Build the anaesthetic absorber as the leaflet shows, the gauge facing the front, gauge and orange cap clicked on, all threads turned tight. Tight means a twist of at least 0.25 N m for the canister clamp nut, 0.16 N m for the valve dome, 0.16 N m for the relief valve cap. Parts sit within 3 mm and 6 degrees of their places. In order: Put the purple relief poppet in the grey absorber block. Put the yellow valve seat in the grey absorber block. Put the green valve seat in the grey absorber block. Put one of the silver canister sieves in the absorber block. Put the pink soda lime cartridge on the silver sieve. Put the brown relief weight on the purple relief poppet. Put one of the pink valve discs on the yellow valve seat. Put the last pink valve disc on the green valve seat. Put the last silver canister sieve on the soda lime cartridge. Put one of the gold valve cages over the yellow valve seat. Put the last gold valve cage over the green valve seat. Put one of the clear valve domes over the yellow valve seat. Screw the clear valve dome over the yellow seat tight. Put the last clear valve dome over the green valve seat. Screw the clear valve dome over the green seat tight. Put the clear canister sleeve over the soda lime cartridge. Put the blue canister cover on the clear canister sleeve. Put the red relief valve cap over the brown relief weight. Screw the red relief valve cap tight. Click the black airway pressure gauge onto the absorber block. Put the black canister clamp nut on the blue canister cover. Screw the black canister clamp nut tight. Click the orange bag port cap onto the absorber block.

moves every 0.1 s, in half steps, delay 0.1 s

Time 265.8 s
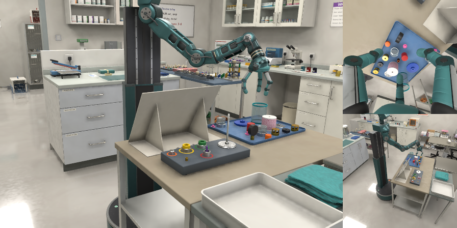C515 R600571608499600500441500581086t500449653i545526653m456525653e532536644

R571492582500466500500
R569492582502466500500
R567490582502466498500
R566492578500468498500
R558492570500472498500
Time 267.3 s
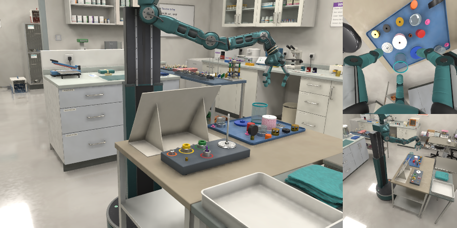C515 R629568642500600500410500543086t500449653i545526653m456525653e548515658

R500534500e500534502
R500544500e500542502
R500552500e500544502
R500548500e500542500
R500546500e500542500
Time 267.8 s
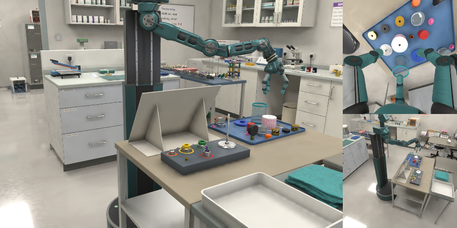C515 R629579642500600500410500543086t500449653i545526653m456525653e548524658

R500542500e500542500
R500540500e500542500
R500540500e500542500
R500540500e500542500
R500542500e500542500
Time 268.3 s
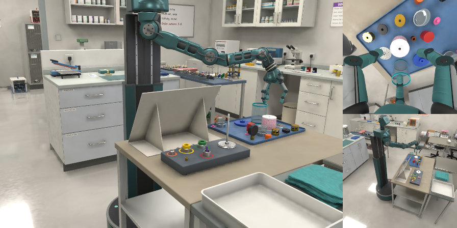C515 R629589642500600500410500543086t500449653i545526653m456525653e548535658

R500540500e500542500
R500540500e500542500
R500542500e500544500
R500544500e500546500
R500540500e500546500
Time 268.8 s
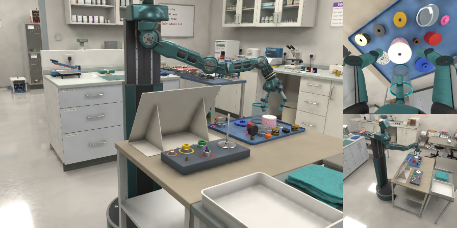C515 R629602642500600500410500543086t500449653i545526653m456525653e548546658

R500530500e500540500
R498516500e500526500
hold
hold
R500502500
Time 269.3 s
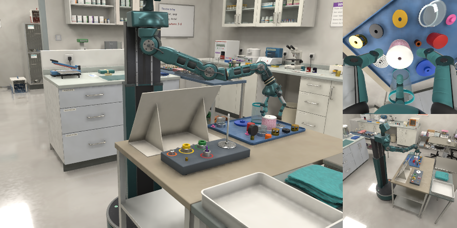C515 R629607642500600500410500543086t500449653i545526653m456525653e548555658

hold
hold
R500510500
R500518500
R500528500
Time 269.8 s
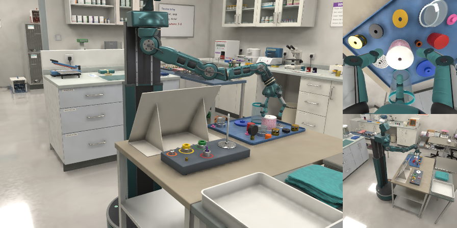C515 R629608642500600500410500543086t500449653i545526653m456525653e548554658

R500532500t500503500i498499500m502499500
R500528500t500508498i493496498m507496497
R500518500t500512493i490494494m510494493
R500508500t500512490i490494491m510494490
R500502500t500506494m502499500
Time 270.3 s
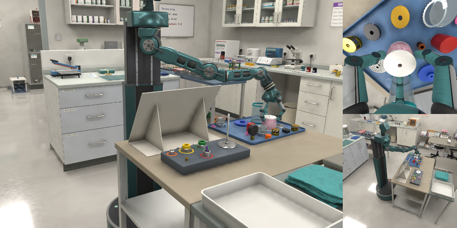C515 R630614642500600500410500543072t500456650i539522651m461522650e548554658

Rt500504502i494497501m506497501
Rt500507503i490494502m511493501
Rt500511502i486492501m517490497
Rt500512498i485491497
Rm515491496
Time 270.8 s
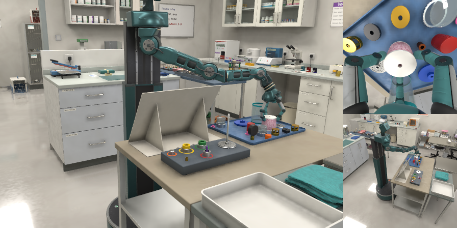C515 R630614642500600500410500543068t500458650i537521650m463521649e548554658

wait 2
R500492500e500490500
R500476500e500474500
R500456500e500462500
R500444500e500458500
R498446500e500460500
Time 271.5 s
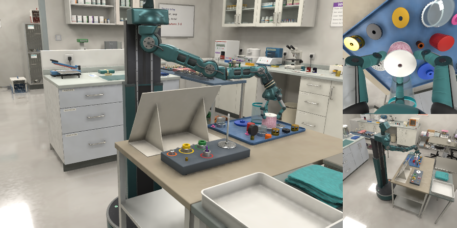C515 R630610642500600500410500543068t500458650i537521650m463521649e548550658

R498452500e500460500
R498456500e500458500
R500458500e500456500
R500464500e500456500
R500480500e500468500
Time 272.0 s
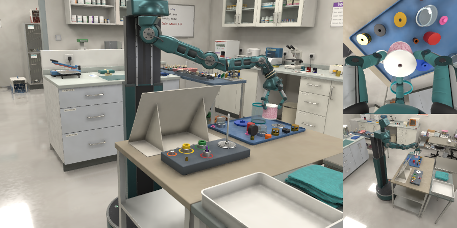C515 R630598642500600500410500543068t500458650i537521650m463521649e548539658

R498492500e500486500
hold
hold
hold
R492492492498506500500
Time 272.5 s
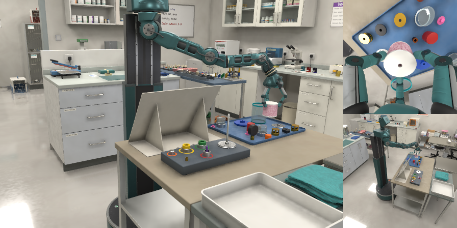C515 R630595642500600500410500543068t500458650i537521650m463521649e548535658

R483488481498512500500
R472486468500520500500
R462482458500526500500
R457480449500532500500
R453478447500536500500
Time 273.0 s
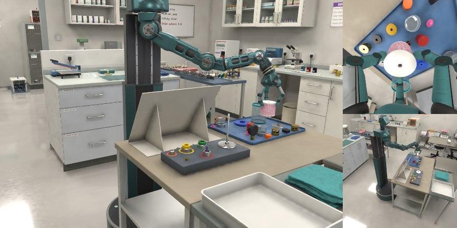C515 R623592635500600500418501558068t500458650i537521650m463521649e545542657

R449478443500538502500
R449476441500538502500
R449476439500538502500
R449476441500538500500
R449478441500538500500
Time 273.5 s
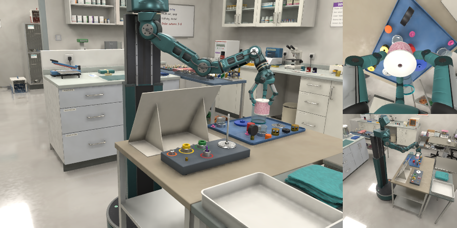C515 R610586619500600500443500582068t500458650i537521650m463521649e540548651

R449478441500536502500
R449476441500536502500
R449476441500538502500
R449478441500538500500
R449478441498538500500
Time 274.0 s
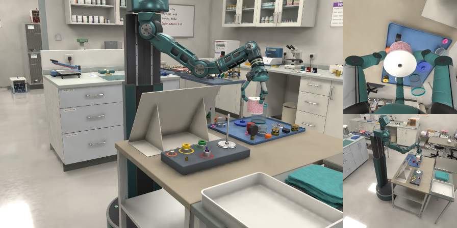C515 R598581605500600500471500596068t500458650i537521650m463521649e536550643

R447476441498538502500
R449476441500538502500
R449476441500538500500
R449476441500538500500
R449476441500538502500
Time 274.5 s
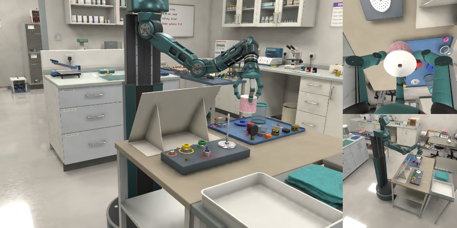C515 R585576589500600500507500600068t500458650i537521650m463521649e534548635

R449476441500536502500
R449478441500536500500
R449478441500538500500
R449476441500538502500
R449476443500538502500
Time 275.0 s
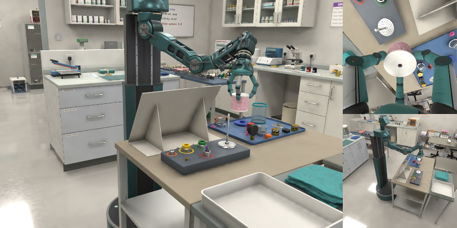C515 R570570571500600500544500590068t500458650i537521650m463521649e531542624

R451478445500536500500
R455480447498532500500
R463486456498528500500
R470494466500524500500
R479506477500516500500i485493496
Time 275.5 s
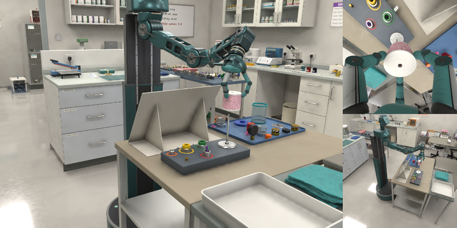C515 R558566558500600500569500573068t500458650i537521650m463521649e527534614

R487516485500508500500
R494512494500504500500i485493496m516492495
Ri485493496
R500498502i485493496m516492495
Ri485493497
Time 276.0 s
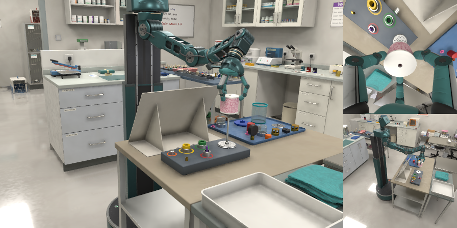C515 R556568555500600500573500568068t500458650i537521650m463521649e526532611

hold
R500500500
R502504500
R502508502
R500508502i485493496m515492495
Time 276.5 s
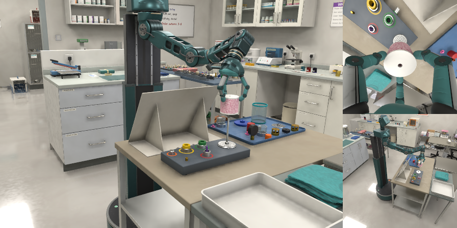C515 R556569555500600500573500568068t500458650i537521650m463521649e526533611

R500506502
R498504500
R498502500i485493496
Ri485493496
Ri485493496
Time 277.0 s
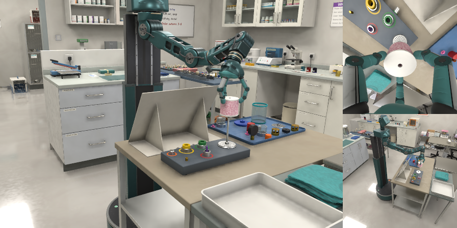C515 R556571555500600500573500568068t500458650i537521650m463521649e525534612

R500498502i485493496
R500500502i485493496
R500506502i485493496
R500514500i485493496
R500524500i485493496
R500532500i485493496
R500544500i485493496m515492496
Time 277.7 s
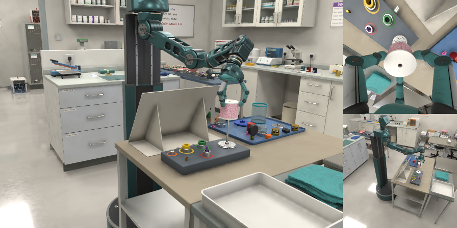C515 R556574555500600500573500568068t500458650i537521650m463521649e525535612

R500556500i485493496m515492496
R498566502i485493496m515492496
R498570500i485493496
R500566500i485493496
R500552500i485493496
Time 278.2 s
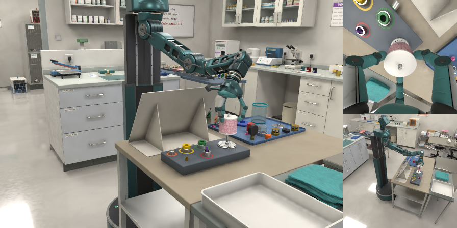C515 R556592555500600500573500568068t500458650i537521650m463521649e523540614

R500538502i485493496
R500526502i485493496m516492496
R500514500i485493496m516492496
R500508500t500508498i488495497m512494497
Rt500503499i496498499m504498499
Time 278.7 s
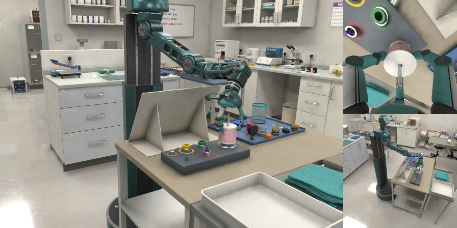C515 R556601555500600500573500568068t500458650i537521650m463521649e523541614

Rt500500501i500500501m500500501
Rt500499502i501501502m499501502
R498500500t500498503i502501502m499501503
Rt500498502i502501501m498501502
Rt500495501i504502501m496503501
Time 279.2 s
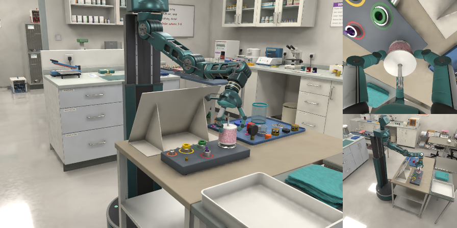C515 R556601555500600500573500568072t500456652i539522652m461523651e523541614

Rt500495500
hold
Ri502501500
Rt500493502i506504501m494503502
Rt500482503i516509502m485509503
Rt500474501i525514501m476514501
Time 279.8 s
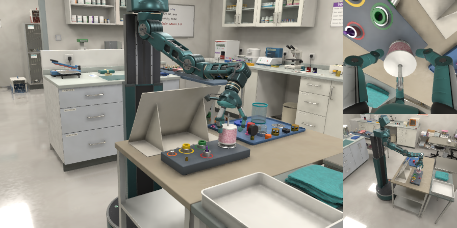C515 R556601555500600500573500568082t500451652i543525653m457525652e523541614

Rt500472498i525514498m475514498
Rt500480497
Ri508505498
hold
Rt500501500
